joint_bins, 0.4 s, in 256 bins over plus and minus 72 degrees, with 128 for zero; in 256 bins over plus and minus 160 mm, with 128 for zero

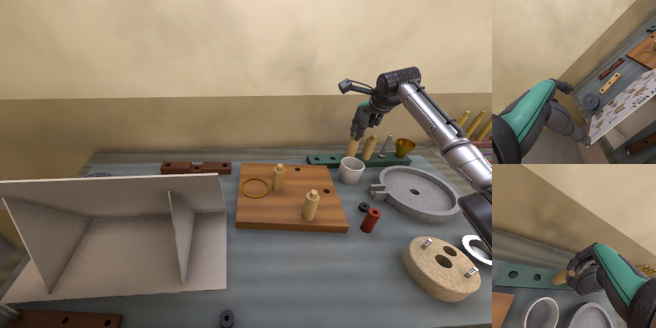R joints 78 31 -37 47 33 -70 22, 733 -394 123, 0 0 -100, 94 -35 0, 8, tips 15 34 123, 25 58 126, 6 56 123, -10 40 63, -21 39 57. L joints 87 63 -20 104 80 -115 19, 442 350 414, 0 0 -100, -99 17 0, 96, tips 15 12 123, 24 -105 124, 6 -106 125, -10 -40 66, -21 -39 60. Torso joints 214. Base. Head -4 29. Camera 162 -6 475, 78 -6 -62, -7 -100 1

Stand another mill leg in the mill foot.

130 135 126 150 132 109 139 0 128 128 128 127 127 127 128 127 128 128 128 126 128 128 126 128 128 128 128 128 128 128 255 128 128 128 128 128 128 128 128 128 128 128 128 128 128 128 128 128 128 128 128 128
